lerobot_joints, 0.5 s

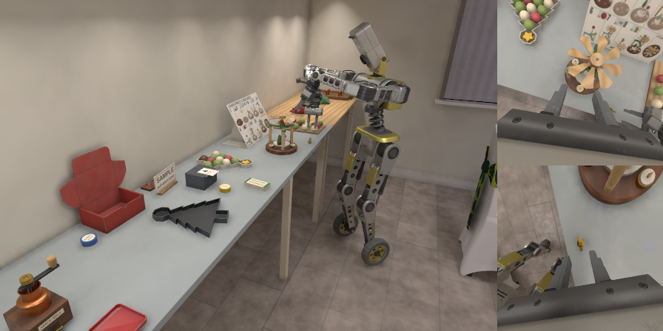R joints 103 54 -118 130 -102 61 31, 358 -161 113, 14 15 -98, 72 -69 0, 35. L joints 98 19 -84 87 -98 74 31, 534 -24 286, 38 -31 -87, -63 -78 0, 48. Torso joints 473. Base. Camera 1428 1683 774, -30 -86 -41, -94 33 -1
{"right_j1.pos": 102.8, "right_j2.pos": 53.6, "right_j3.pos": -118.1, "right_j4.pos": 129.5, "right_j5.pos": -102.1, "right_j6.pos": 60.9, "right_j7.pos": 31.3, "right_grip.pos": 32, "left_j1.pos": 98.2, "left_j2.pos": 18.6, "left_j3.pos": -83.8, "left_j4.pos": 86.8, "left_j5.pos": -97.6, "left_j6.pos": 73.7, "left_j7.pos": 31.2, "left_grip.pos": 43, "t1.pos": 473.2, "forward.pos": 0.0, "left.pos": 0.0, "turn_left.pos": 0.0}

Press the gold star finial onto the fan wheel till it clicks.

{"right_j1.pos": 103.0, "right_j2.pos": 53.5, "right_j3.pos": -118.5, "right_j4.pos": 129.5, "right_j5.pos": -102.1, "right_j6.pos": 60.8, "right_j7.pos": 31.2, "right_grip.pos": 32, "left_j1.pos": 102.3, "left_j2.pos": 38.7, "left_j3.pos": -82.7, "left_j4.pos": 109.0, "left_j5.pos": -93.6, "left_j6.pos": 85.9, "left_j7.pos": 50.1, "left_grip.pos": 43, "t1.pos": 473.5, "forward.pos": -0.1, "left.pos": 0.0, "turn_left.pos": 0.0}
